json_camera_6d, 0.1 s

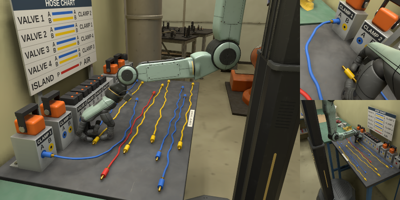R -189 149 844, 3 97 23, -98 7 -18, 11, tips 22 35 128, 23 78 130, 8 53 89, -14 48 80. Base. Camera 462, 0 -92 -39
{"arm": {"position": [-0.189, 0.149, 0.844], "rotation": [0.189, 0.216, -0.958, -0.982, 0.072, -0.177], "gripper": 0.011, "thumb": [0.022, 0.035, 0.128], "index": [0.023, 0.078, 0.130], "middle": [0.008, 0.053, 0.089], "ring": [-0.014, 0.048, 0.080]}, "base": [0.000, 0.000, 0.000]}

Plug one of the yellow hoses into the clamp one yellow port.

{"arm": {"position": [-0.188, 0.152, 0.846], "rotation": [0.189, 0.217, -0.958, -0.981, 0.074, -0.177], "gripper": 0.006, "thumb": [0.022, 0.039, 0.129], "index": [0.023, 0.074, 0.131], "middle": [0.008, 0.053, 0.089], "ring": [-0.014, 0.048, 0.080]}, "base": [0.000, 0.000, 0.000]}
